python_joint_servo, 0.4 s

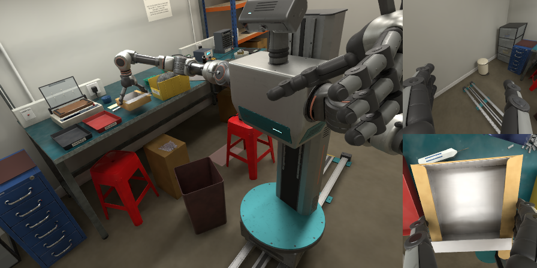R joints 26 86 -2 57 -110 104 -48, 396 -808 829, 2 -9 -100, -98 -21 0, 126, tips 0 -85 139, 23 84 140, 0 85 140, -23 85 140. L joints 74 77 -7 113 -88 86 -88, 449 394 1193, 90 -28 -32, -37 -89 -25, 126, tips 0 76 145, 23 -74 147, 0 -74 147, -23 -74 147. Torso joints 465. Base. Camera 670 546 1318, -38 -76 -53, -84 53 -15
right.servo_j([0.454, 1.507, -0.042, 0.992, -1.919, 1.810, -0.835])
right.gripper.move(0.126)
right.move_thumb(0.000, -0.085, 0.139)
right.move_index(0.023, 0.084, 0.140)
right.move_middle(0.000, 0.085, 0.140)
right.move_ring(-0.023, 0.085, 0.140)
left.servo_j([1.297, 1.343, -0.124, 1.968, -1.536, 1.496, -1.532])
left.gripper.move(0.126)
left.move_thumb(0.000, 0.076, 0.145)
left.move_index(0.023, -0.074, 0.147)
left.move_middle(0.000, -0.074, 0.147)
left.move_ring(-0.023, -0.074, 0.147)
torso.move(0.465)
base.move(0.000, 0.000, 0.000)

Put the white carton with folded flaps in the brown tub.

right.servo_j([0.548, 1.484, -0.058, 0.993, -1.987, 1.863, -0.848])
right.move_thumb(0.000, -0.059, 0.149)
right.move_index(0.023, 0.073, 0.145)
right.move_middle(0.000, 0.073, 0.145)
right.move_ring(-0.023, 0.072, 0.146)
left.servo_j([1.294, 1.345, -0.122, 1.968, -1.536, 1.494, -1.532])
